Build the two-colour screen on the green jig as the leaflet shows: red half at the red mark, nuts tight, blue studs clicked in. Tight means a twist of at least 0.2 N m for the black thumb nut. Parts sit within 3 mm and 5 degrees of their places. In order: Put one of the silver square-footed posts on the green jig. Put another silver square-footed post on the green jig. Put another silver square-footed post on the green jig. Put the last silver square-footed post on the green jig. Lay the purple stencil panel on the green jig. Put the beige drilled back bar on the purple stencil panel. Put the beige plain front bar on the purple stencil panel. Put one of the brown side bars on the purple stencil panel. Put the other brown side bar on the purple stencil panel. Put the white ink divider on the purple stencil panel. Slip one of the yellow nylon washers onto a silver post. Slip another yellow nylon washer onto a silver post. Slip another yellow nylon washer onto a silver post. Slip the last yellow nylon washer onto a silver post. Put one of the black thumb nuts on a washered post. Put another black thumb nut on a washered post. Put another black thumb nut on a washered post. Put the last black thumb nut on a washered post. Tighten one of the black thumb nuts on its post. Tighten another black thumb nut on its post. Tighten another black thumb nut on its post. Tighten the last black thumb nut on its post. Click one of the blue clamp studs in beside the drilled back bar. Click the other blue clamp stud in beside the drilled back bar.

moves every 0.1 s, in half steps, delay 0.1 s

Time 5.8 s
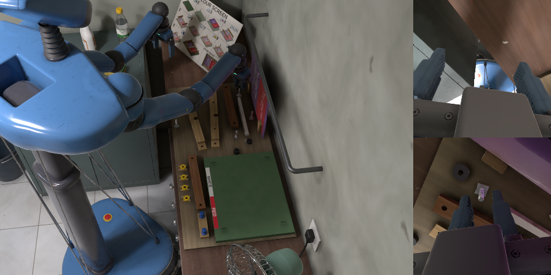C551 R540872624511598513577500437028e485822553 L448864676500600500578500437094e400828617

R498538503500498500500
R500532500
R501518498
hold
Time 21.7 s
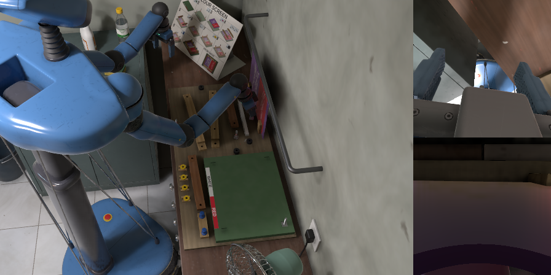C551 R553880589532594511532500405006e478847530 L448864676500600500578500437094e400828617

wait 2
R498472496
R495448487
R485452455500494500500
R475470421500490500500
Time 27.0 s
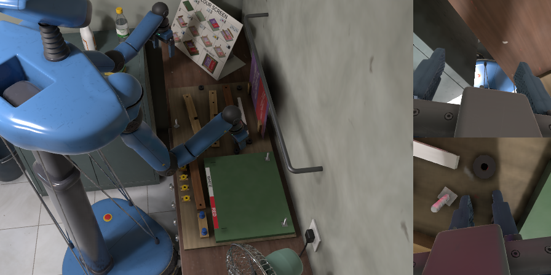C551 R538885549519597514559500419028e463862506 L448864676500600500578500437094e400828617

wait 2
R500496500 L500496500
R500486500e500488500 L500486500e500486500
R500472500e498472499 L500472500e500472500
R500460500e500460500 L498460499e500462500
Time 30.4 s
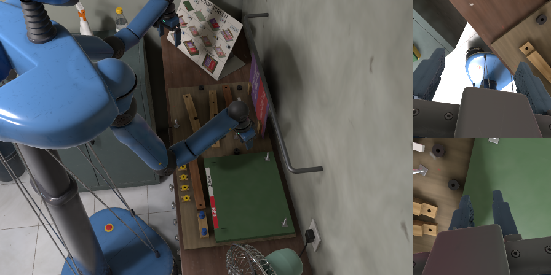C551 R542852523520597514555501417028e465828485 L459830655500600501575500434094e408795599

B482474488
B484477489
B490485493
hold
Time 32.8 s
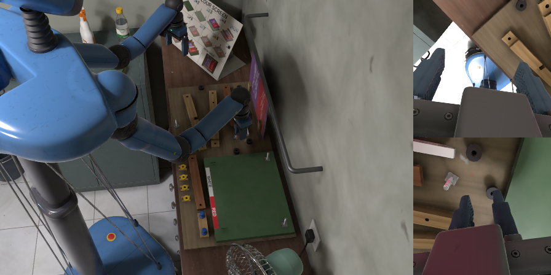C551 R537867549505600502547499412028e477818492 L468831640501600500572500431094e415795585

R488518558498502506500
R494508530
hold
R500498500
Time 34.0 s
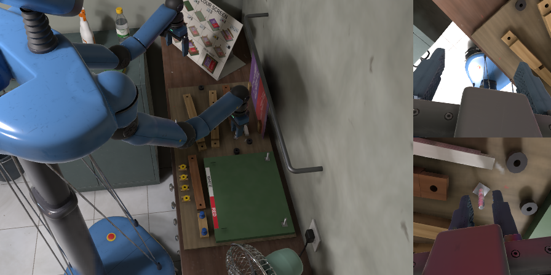C551 R534879560500600500550500413028e481811501 L468830640500600500572500431094e415795585

R500498500
R500500500500500500472
hold
hold
hold
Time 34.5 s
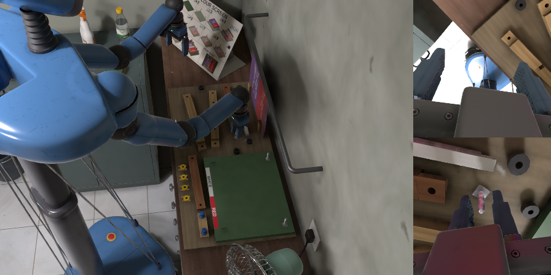C551 R534880560499600500550500414028e481811501 L468830640500600500572500431094e415795585

hold
hold
hold
hold
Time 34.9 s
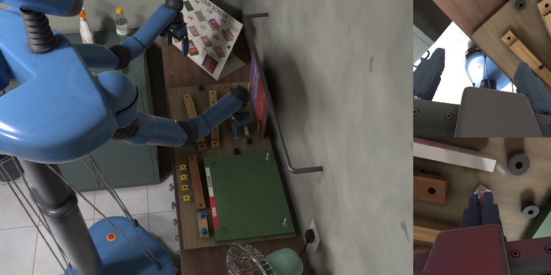C551 R534880560499600500550500414006e481811501 L468830640500600500572500431094e415795585

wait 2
R492484484500496500500
R479472463500490500500
R463476434500480500500
R449484412500474500500
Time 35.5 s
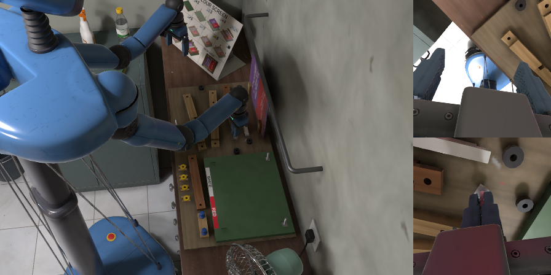C551 R532877556500600500553500415006e478815497 L468831640500600500572500431094e415795585

R444490403500474500500
R442490402497474500500
R440490405497472500500
R442492412499474502500
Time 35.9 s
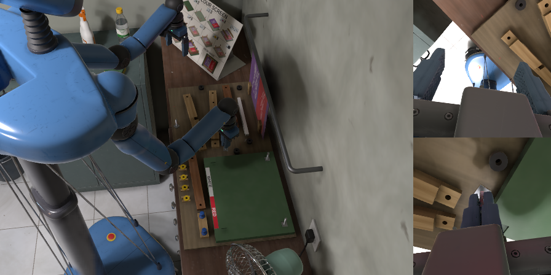C551 R520874537500600500569500427006e465827480 L468830640500600500572500431094e415795585

R453498428499480502500
R467502450499486502500
R483504473
R494502491498498499500
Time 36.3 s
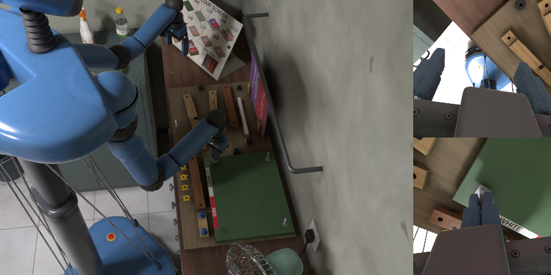C551 R510873521500600500579500439006e453832468 L468830640501600500572500431094e415795585

hold
hold
R499504502
R497510500
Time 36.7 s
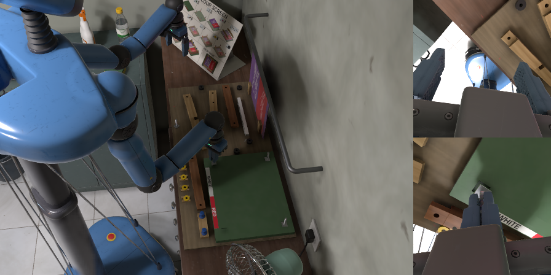C551 R510873520500600500580500440006e452832467 L468830640500600500572500431094e415795585

R498514499502498501500
R500516500
R500510500500500500500
hold
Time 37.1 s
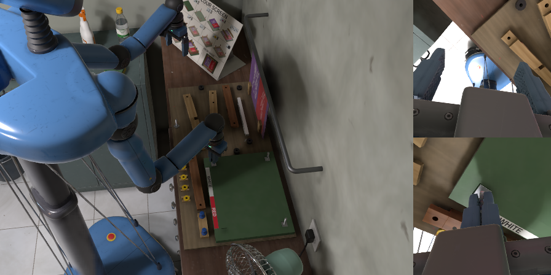C551 R509876520500600500580501440006e452832467 L468830640501600500572500431094e415795585

hold
R498500499500500500522
hold
hold
R500500500
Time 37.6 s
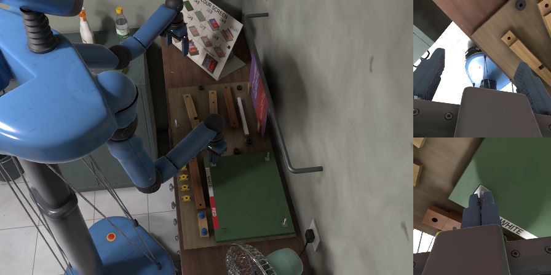C551 R509877520500600500580500440008e452832467 L468830640500600500572500431094e415795585

hold
hold
R499484502
R495458507501500498500
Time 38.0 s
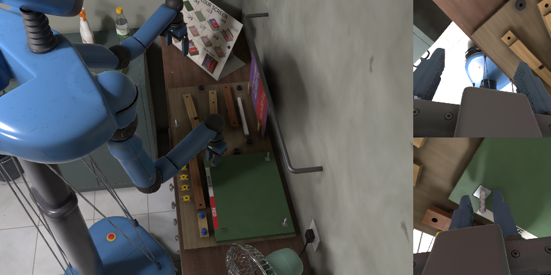C551 R509877520500600500580500440028e452832467 L468830640500600500572500431094e415795585

R479454527
R457472557
R439490579500498500500
R433500587
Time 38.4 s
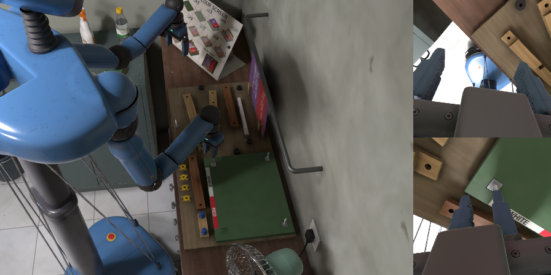C551 R505869527501600500580500440028e453832470 L468830640500600500572500431094e415795585

R432504589502498501500
R432506589500498503500
R433506587499498502500
R433504587502498501500
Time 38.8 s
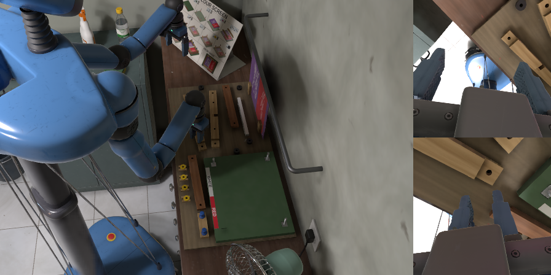C551 R490870546500600500581500441028e453830478 L468830640500600500572500431094e415795585

R433504587502498501500
R433504587502498501500
R440504577502498501500
R451504561
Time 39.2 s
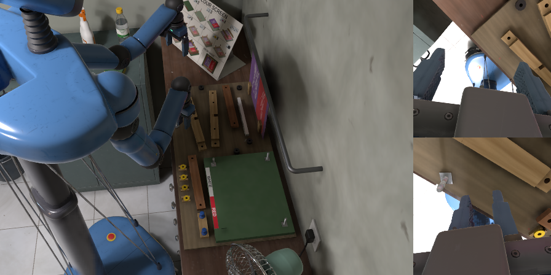C551 R475871566500600500582500443028e452826491 L468830640500600500572500431094e415795585

R469502540
R488500516502498501500
hold
hold
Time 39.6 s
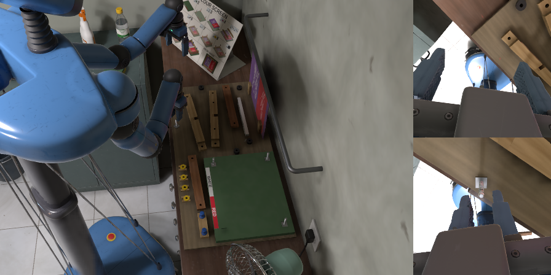C551 R468872575500600500582500443028e450823498 L468831640501600500572500431094e415795585

hold
hold
R499516502500496500500
R498532503498492499500
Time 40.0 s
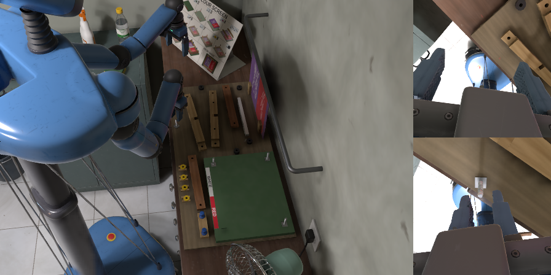C551 R468872575500600500583501444028e450823498 L468830640500600500572500431094e415795585

R499538502
R500534500500498500500
R501520498
R500506500
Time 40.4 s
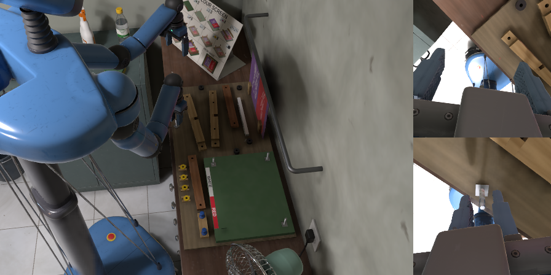C551 R468879575500600499585500447028e450823498 L468830640501600500572500431094e415795585

hold
R498498499500500500472
hold
hold
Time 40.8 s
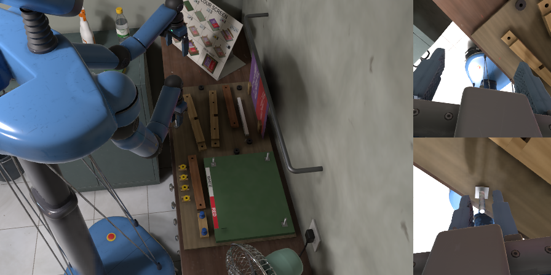C551 R468880575500600500585500447028e450823498 L468830640500600500572500431094e415795585

R500500500
hold
hold
hold
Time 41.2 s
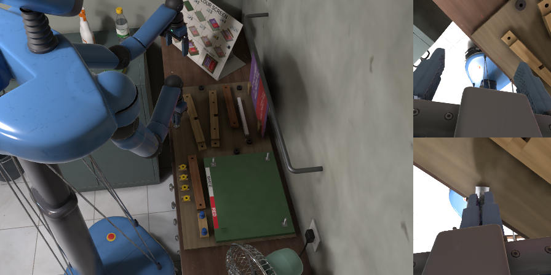C551 R468880575500600500585500447007e450823498 L468830640500600500572500431094e415795585

hold
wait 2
R501470496
R505446486500502500500
R519456452500506500500
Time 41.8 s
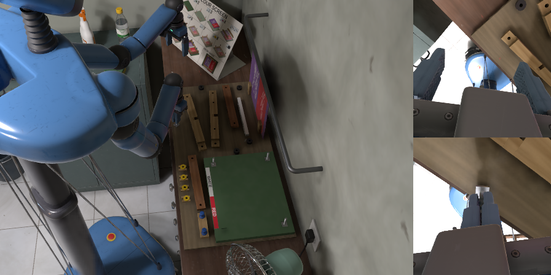C551 R468876575500600500585500447006e450823497 L468830640500600500572500431094e415795585

R533478416500510500500
R540492399500514500500
R543498395500514500500
R543502395498514499500
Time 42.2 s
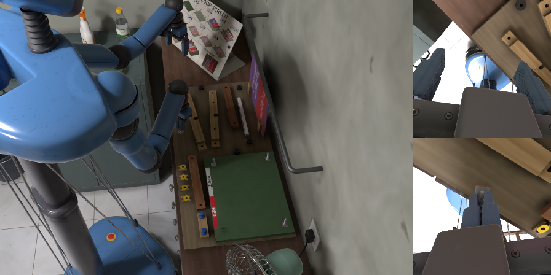C551 R475871557500600501580501440006e450828485 L468830640501600500572500431094e415795585

R541502397498514499500
R541502397497514500500
R541502397497514500500
R541502394498514499500
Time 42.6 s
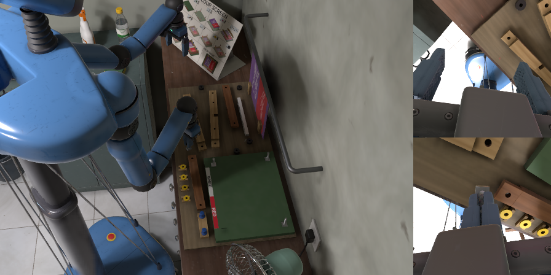C551 R485871534499600500573501432006e447832469 L468830640501600500572500431094e415795585

R541502394498514499500
R543502395498514499500
R543502395498514499500
R543502395498514499500
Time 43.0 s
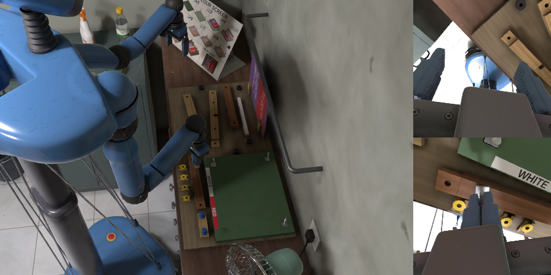C551 R494871512499600500565501424006e441833457 L468830640501600500572500431094e415795585

R541502397498514499500
R541502397498514499500
R543502395498514499500
R543502395498514499500
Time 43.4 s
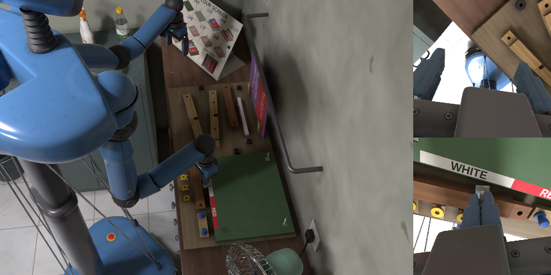C551 R502872489499600501557501418006e434833453 L468830640501600500572500431094e415795585

R543502395498514499500
R543502395497514500500
R544502394497514500500
R543502395498514499500
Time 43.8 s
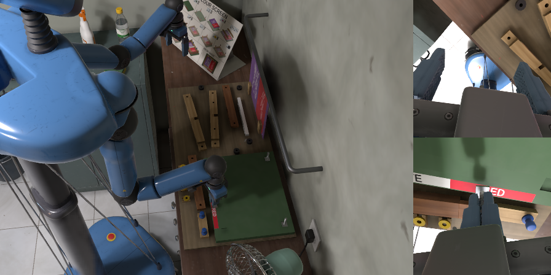C551 R512872466499600501548501412006e434833456 L468830640501600500572500431094e415795585

R540502399498514499500
R534504418496510499500
R522508442497506500500
R512506469498504499500
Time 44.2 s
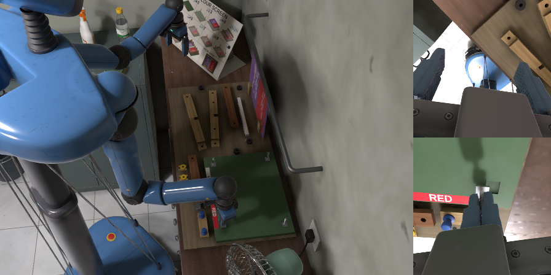C551 R519873447499600500540501408006e442833457 L468830640501600500572500431094e415795585

hold
hold
hold
R498504499
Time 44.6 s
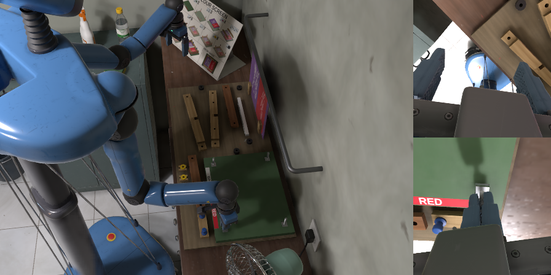C551 R520873445500600500539500408006e443833456 L468830640501600500572500431094e415795585

R497508500
R497512500
R498516499500502500500
R500510500
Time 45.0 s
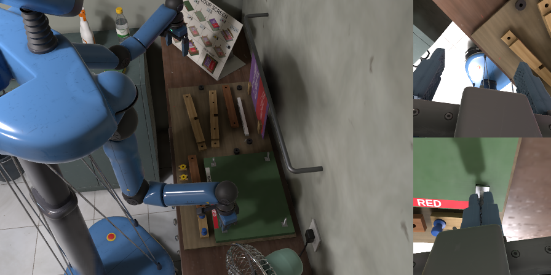C551 R520876445500600500539500408006e442833456 L468830640500600500572500431094e415795585

R500502500500500500500
hold
hold
R500500500500500500522
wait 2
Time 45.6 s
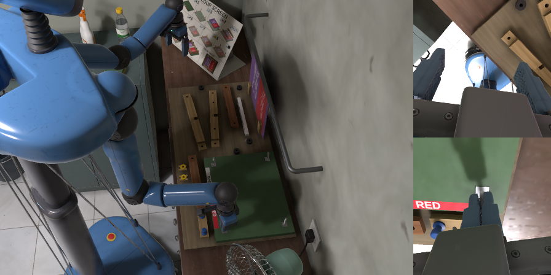C551 R520876445500600500539500408006e442833456 L468830640500600500572500431094e415795585

hold
hold
hold
R502486501
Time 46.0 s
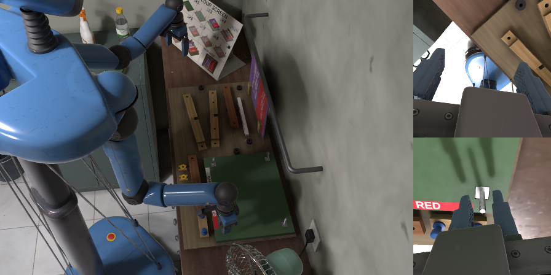C551 R520877445500600500539500408028e442833456 L468830640500600500572500431094e415795585

R502460504501498496500
R513448526509492491500
R530456565522482486500
R543464592529472484500
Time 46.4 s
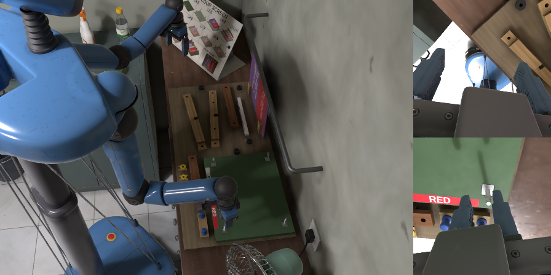C551 R522869449505600505543503410028e443833456 L468830640501600500572500431094e415795585

R545472603533470482500
R545476606533470482500
R545476606533468482500
R545476606536468481500
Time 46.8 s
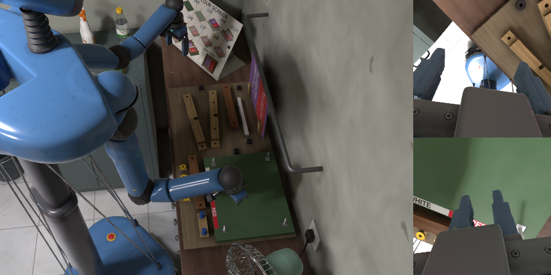C551 R532862472514594530563515424028e448833456 L468830640500600500572500431094e415795585

R545474606536468481500
R545474603536470481500
R543474602536470481500
R542472603536468481500
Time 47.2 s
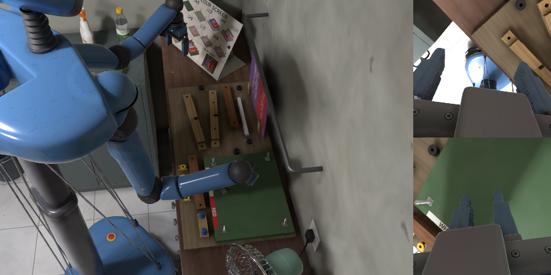C551 R542857495516581556581522446028e455832457 L468830640501600500572500431094e415795585

R542472603536468481500
R540472602536470481500
R538472601533470482500
R540472599533470482500
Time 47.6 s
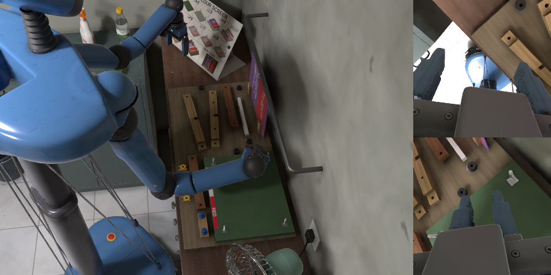C551 R551851517510562578594520473028e466830460 L468830640500600500572500431094e415795585

R540470599536470481500
R540470599536470481500
R539472597533470482500
R533476585529474484500
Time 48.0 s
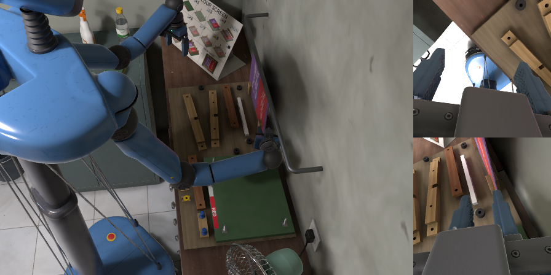C551 R560845539496539592600510500028e482823466 L468830640501600500572500431094e415795585

R527480566524480487500
R517488542516488492500
R506494516
R499498502501500498500
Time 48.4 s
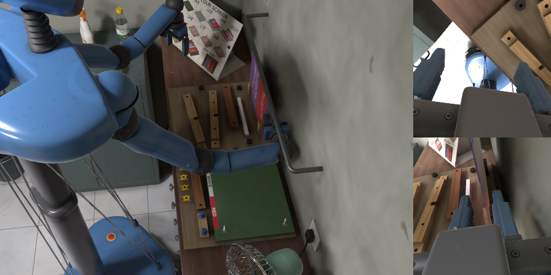C551 R565841552486526596599501514028e497812473 L468831640500600500572500431094e415795585

hold
hold
hold
R499506519
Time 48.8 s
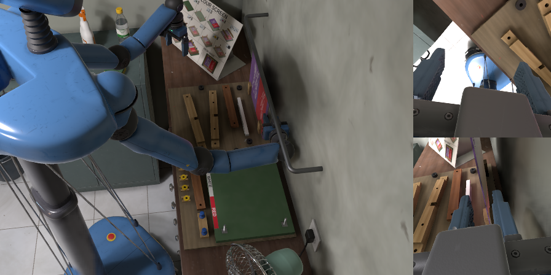C551 R564841552486526596599500514028e497812473 L468830640501600500572500431094e415795585

R495510541
R491512550
R492512549
R492512546
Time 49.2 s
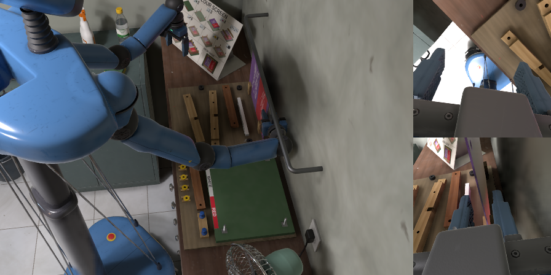C551 R563843560486526596599500514028e498810477 L468830640500600500572500431094e415795585

R494510540
R497506525
hold
hold
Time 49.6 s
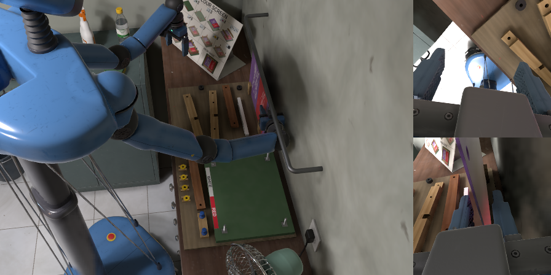C551 R562846568486526596599500514028e500807482 L468830640500600500572500431094e415795585

R500498497500500500472
hold
hold
hold
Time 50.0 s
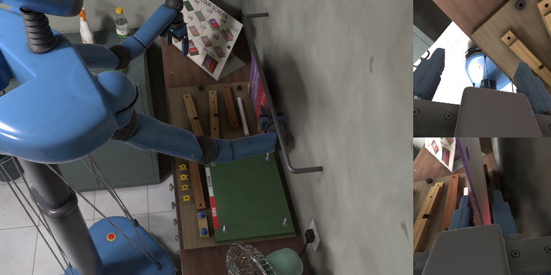C551 R562845567486526596599500514028e500807482 L468830640500600500572500431094e415795585

hold
hold
hold
hold
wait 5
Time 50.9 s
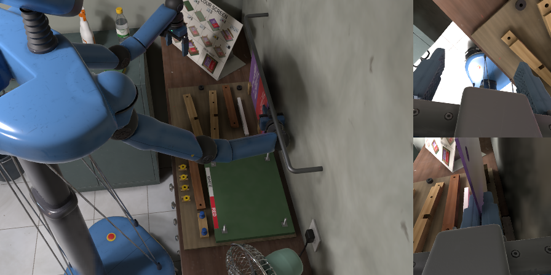C551 R562845567486526596599501514006e500807481 L468830640501600500572500431094e415795585

R501498498
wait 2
R500474500
R500446500
R500428500 L498498499
R497424498502500501500
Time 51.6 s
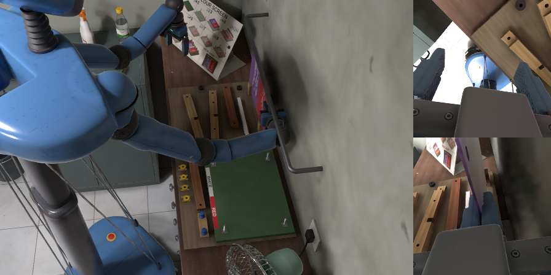C551 R563838567486527595599501514006e498809481 L468830640500600500572500431094e415795585

R483438490500500514500
R466460483498500530500
R456478479497500542500
R451490475495500548500 L501500496498500499460
